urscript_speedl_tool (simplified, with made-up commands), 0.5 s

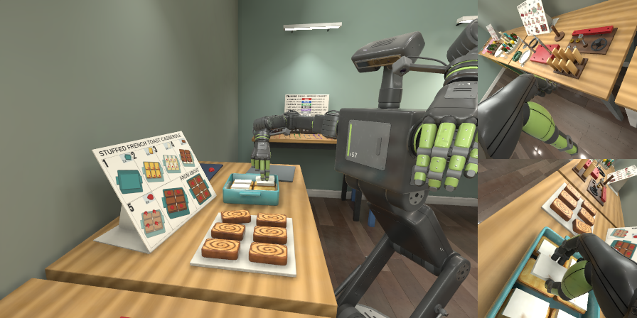R 106 301 986, 1 100 1, -12 1 -99, 34, tips 15 23 125, 24 72 126, 6 71 126, -10 40 65, -22 39 59. L 300 107 375, -1 100 0, 71 1 70, 96, tips 15 12 123, 21 -106 124, 4 -106 125, -13 -107 122, -28 -104 102. Base. Camera 1247, 0 23 97, 100 0 0

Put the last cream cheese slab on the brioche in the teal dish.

right: speedl(in_tool([-0.003, 0.002, 0.077, -0.02, 0.00, 0.00]), a=5)
right: rq_move(162)
right: set_thumb([0.000, -0.006, 0.000])
right: set_index([0.000, 0.005, 0.000])
right: set_middle([0.000, 0.005, -0.001])
right: set_ring([0.000, 0.000, 0.000])
right: set_little([0.000, 0.000, 0.000])
left: speedl(in_tool([0.000, 0.000, 0.000, 0.00, 0.00, 0.00]), a=5)
left: rq_move(0)
left: set_thumb([0.000, 0.000, 0.000])
left: set_index([0.000, 0.000, 0.000])
left: set_middle([0.000, 0.000, 0.000])
left: set_ring([0.000, 0.000, 0.000])
left: set_little([0.000, 0.000, 0.000])
set_base([0.000, 0.000, 0.000])
